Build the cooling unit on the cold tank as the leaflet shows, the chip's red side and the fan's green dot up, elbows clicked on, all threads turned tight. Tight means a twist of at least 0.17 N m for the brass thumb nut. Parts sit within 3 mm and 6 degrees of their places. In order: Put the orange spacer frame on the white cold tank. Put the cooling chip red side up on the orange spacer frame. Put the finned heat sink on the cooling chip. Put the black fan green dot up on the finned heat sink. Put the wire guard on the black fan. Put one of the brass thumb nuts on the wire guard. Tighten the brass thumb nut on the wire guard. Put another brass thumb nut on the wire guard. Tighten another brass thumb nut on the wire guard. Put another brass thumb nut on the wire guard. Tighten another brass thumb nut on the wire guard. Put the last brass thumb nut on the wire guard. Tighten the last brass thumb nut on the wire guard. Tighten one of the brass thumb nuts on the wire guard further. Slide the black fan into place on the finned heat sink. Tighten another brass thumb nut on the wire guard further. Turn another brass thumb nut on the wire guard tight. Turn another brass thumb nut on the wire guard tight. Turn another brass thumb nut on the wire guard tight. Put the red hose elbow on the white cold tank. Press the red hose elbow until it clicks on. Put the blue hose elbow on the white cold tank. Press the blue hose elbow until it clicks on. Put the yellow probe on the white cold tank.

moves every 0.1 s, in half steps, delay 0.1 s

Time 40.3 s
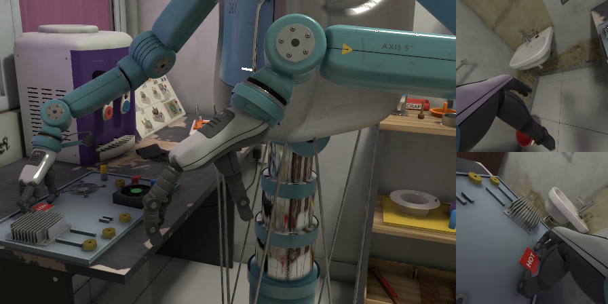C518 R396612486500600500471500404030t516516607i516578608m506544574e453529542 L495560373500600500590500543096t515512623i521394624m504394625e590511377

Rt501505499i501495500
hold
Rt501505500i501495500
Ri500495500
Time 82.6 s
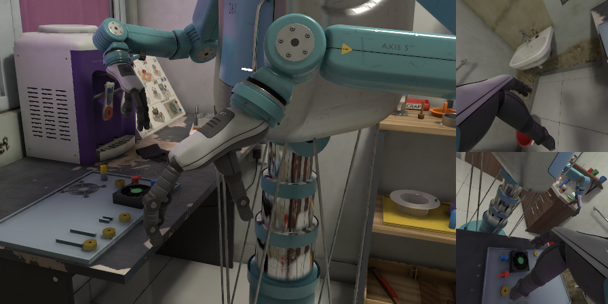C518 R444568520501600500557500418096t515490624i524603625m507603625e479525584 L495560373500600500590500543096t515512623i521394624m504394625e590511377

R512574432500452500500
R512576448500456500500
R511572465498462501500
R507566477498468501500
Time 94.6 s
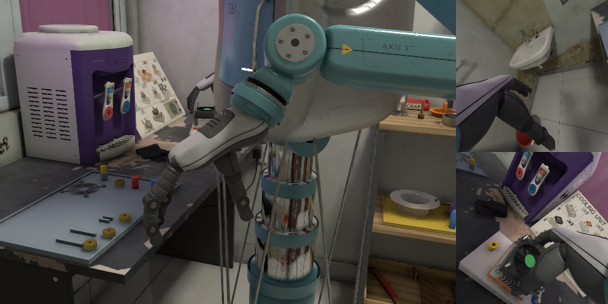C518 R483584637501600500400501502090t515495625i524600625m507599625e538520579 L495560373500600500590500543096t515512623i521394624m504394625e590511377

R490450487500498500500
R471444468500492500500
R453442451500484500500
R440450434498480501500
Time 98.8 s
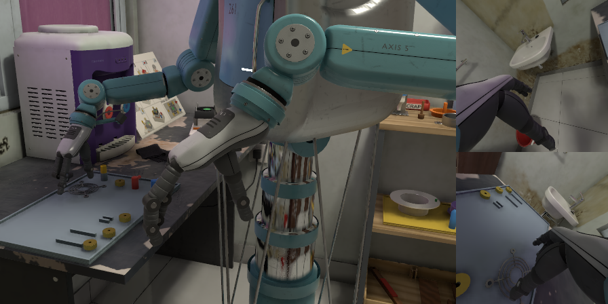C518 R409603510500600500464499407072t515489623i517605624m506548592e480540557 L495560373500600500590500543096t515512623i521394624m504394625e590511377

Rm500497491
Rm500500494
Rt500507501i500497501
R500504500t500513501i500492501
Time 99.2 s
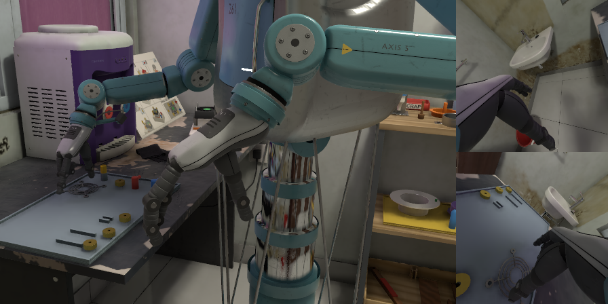C518 R409603510500600500464499407071t516488623i515605624m506543576e480540558 L495560373500600500590500543096t515512623i521394624m504394625e590511377

R500506500t500515500i500489501
R499508498t500513496i500488500
R499508498t500511490i500488492
R500506500t500512484i500487486
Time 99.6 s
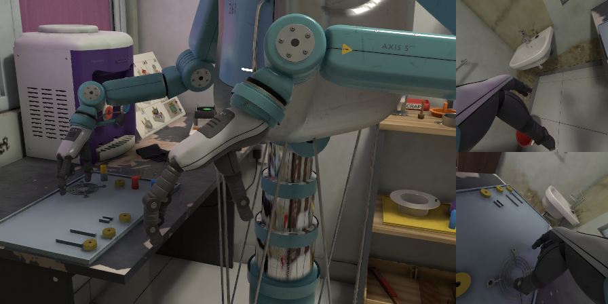C518 R409605510500600500464499407047t516505622i515592625m506544574e479540557 L495560373500600500590500543096t515512623i521394624m504394625e590511377

R500506500t500509486i500488483
R500508500t501511491i501490489
R500508500502500499500t500504496i501492495
R500506500t500503499i500497499
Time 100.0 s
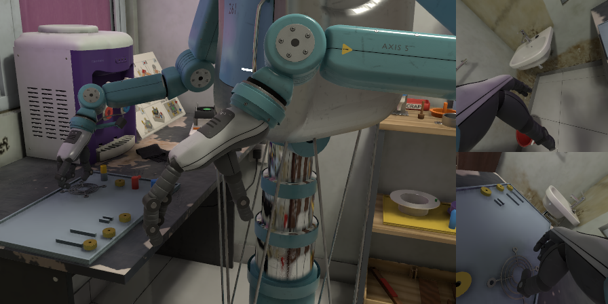C518 R409606510500600500464500407027t517518607i516576608m506544574e479540557 L495560373500600500590500543096t515512623i521394624m504394625e590511377

R500506500t499500500
R500506500t500503499i500497499m500500499
R500506500t500501500i500498500m500499500
R500506500
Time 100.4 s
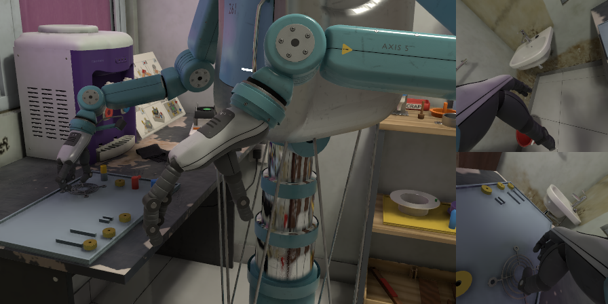C518 R409607510500600500464500407023t516521606i517572607m506544574e479540556 L495560373500600500590500543096t515512623i521394624m504394625e590511377

R500508500t501505499i501495499m500500498
R500508500t500501500i500499500m501500500
R500506500i500501500
R500506500m500500501
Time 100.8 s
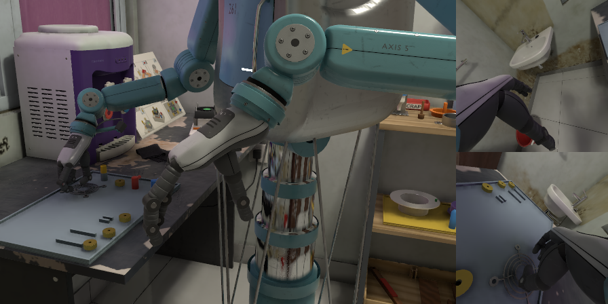C518 R409609510500600500464500407018t517523606i517569607m506543573e478540555 L495560373500600500590500543096t515512623i521394624m504394625e590511377

R500506500
R500504500
R500504500
R500504500
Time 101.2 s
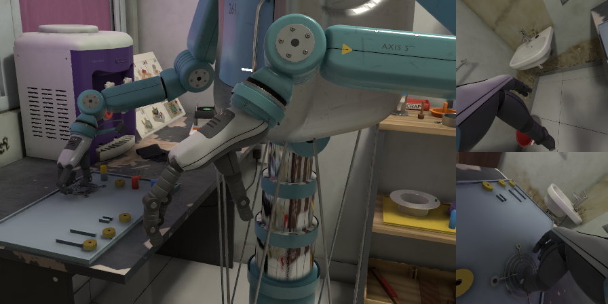C518 R409610510500600500464500407020t516522606i517572607m506543574e478540555 L495560373500600500590500543096t515512623i521394624m504394625e590511377

R500504500
hold
R500502500
R500504500
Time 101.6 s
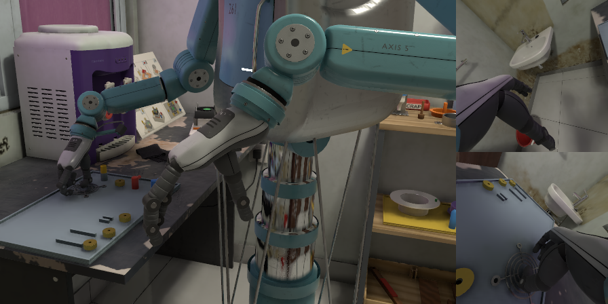C518 R409611510500600500464500407020t516522606i517572607m506543574e478540555 L495560373500600500590500543096t515512623i521394624m504394625e590511377

hold
R499504498
hold
R500504500
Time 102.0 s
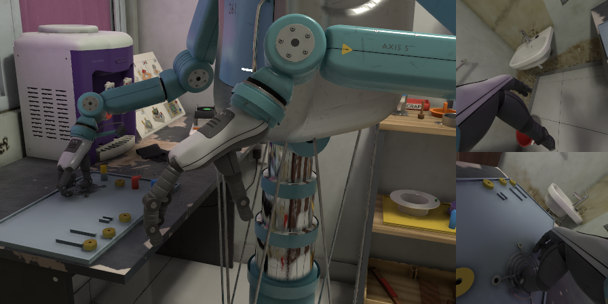C518 R408612510500600500464500407020t516522606i517572607m506543574e478540554 L495560373500600500590500543096t515512623i521394624m504394625e590511377

hold
R500504500
hold
R500504500i500500501
R500500500
Rt501500500
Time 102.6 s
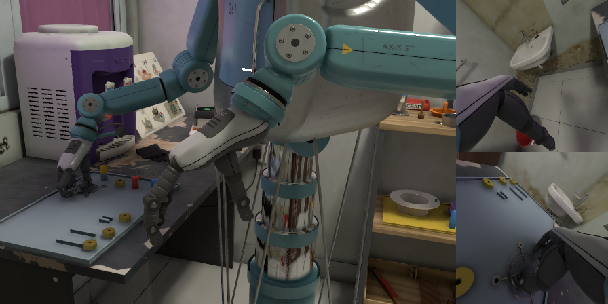C518 R408612510500600500464500407020t516522606i517571607m506543574e477540554 L495560373500600500590500543096t515512623i521394624m504394625e590511377

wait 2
Ri499501501
hold
Rt500504500i500496500
Rt500505500i500495500
R501502502
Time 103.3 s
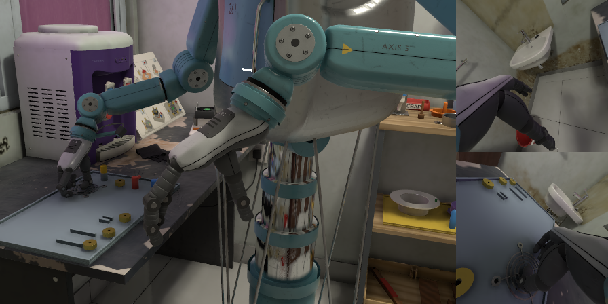C518 R408612510500600500464500407020t517522606i517571608m506543574e478540554 L495560373500600500590500543096t515512623i521394624m504394625e590511377

Rt500503500i500495500
Ri500495500
Rt500502500
Rt501502500i501495500
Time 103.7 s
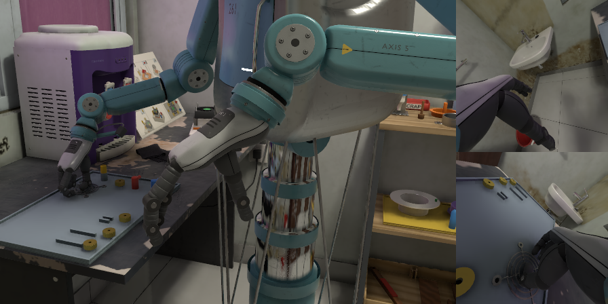C518 R409612510500600500464500407011t517527606i518565607m506543574e478540554 L495560373500600500590500543096t515512623i521394624m504394625e590511377

Rt501503500
Rt500499500i500500501
Rt500502499i500498499m500500499
Rt499504498i500497498m500500497
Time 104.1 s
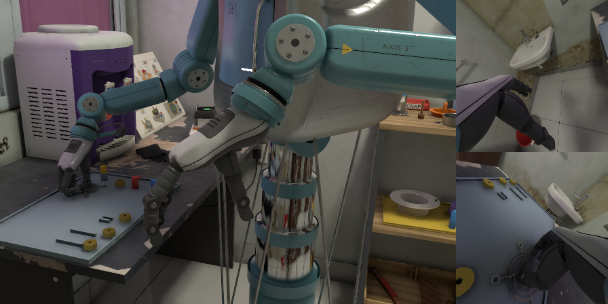C518 R409612510500600500464500407009t518528607i518562608m506543574e478540554 L495560373500600500590500543096t515512623i521394624m504394625e590511377

Rt500504498
Rt500504498i501495498m500500497
Rm500500497
Rm500500497
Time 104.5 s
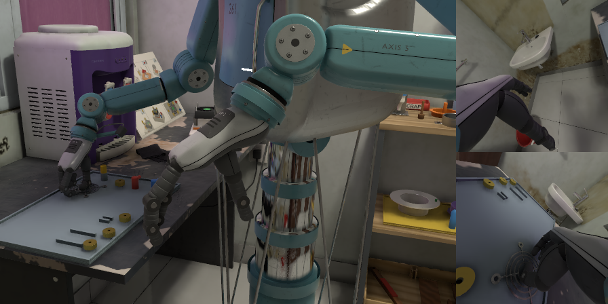C518 R409612510500600500464500407009t518529607i518563608m506543571e478540554 L495560373500600500590500543096t515512623i521394624m504394625e590511377

R500504500m500500497
hold
Rm500500497
hold
Rm500500497
hold
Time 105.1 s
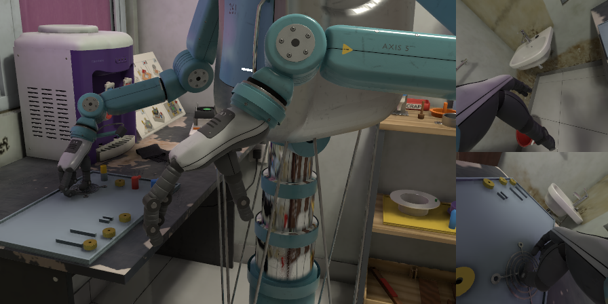C518 R409612510500600500464500407009t518529607i518563608m506543566e478540554 L495560373500600500590500543096t515512623i521394624m504394625e590511377

R500500500
R500492500m500501499
R500480500
R498466501t499501499i500496499
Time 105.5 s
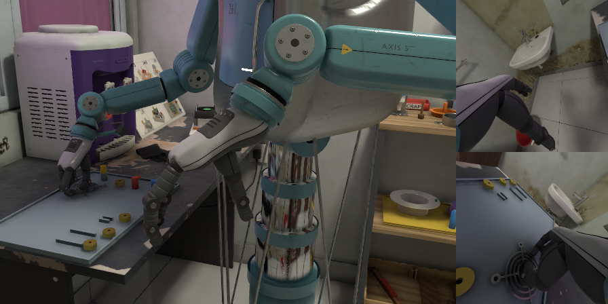C518 R409611510500600500464500407009t518529607i518563608m506544564e478540555 L495560373500600500590500543096t515512623i521394624m504394625e590511377

R500452504m500500502
R502438515500504500500m500500503
R506426529500510500500m500500503
R513420548500518500500
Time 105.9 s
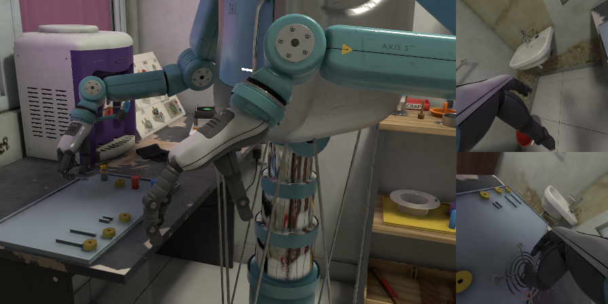C518 R409599512500600500462500408009t517529607i518563608m506544566e480540559 L495560373500600500590500543096t515512623i521394624m504394625e590511377

R519422568500524500500t500502499i501496498m500500501e548490550
R524432581500526500500t500503498
R530442590500526500500i501495497m500500499
R533452595500526500500m500500498
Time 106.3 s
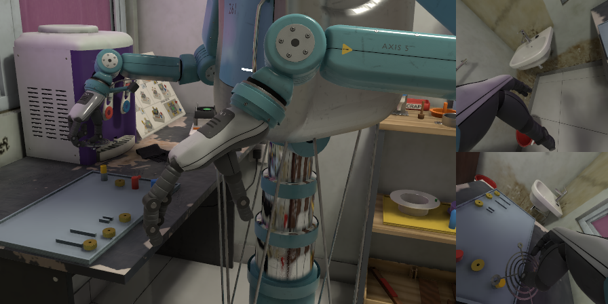C518 R413584527499600500446500416009t518529607i518563608m506544567e490537570 L495560373500600500590500543096t515512623i521394624m504394625e590511377

R537462597499526498500t500504498m500500497
R540468600501526497500e568478531
R543472600502526499500m500501498
R545476599500526500500
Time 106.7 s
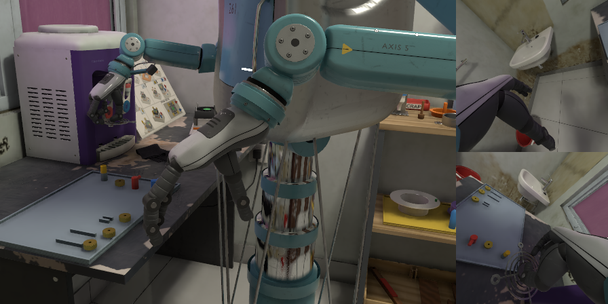C518 R421575549500600500431500428009t518529607i518563608m506544564e504532579 L495560373500600500590500543096t515512623i521394624m504394625e590511377

R547480598500526500500
R548482597502528499500
R549486599502528499500
R551488598500526500500
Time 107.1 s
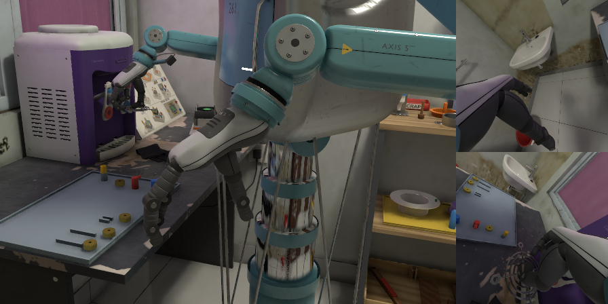C518 R431571570500600500418500443010t518529607i518563608m506545563e519527583 L495560373500600500590500543096t515512623i521394624m504394625e590511377

R554490596500526500500e554482492
R557492596502526499500
R557494596502526499500
R559496595500526500500
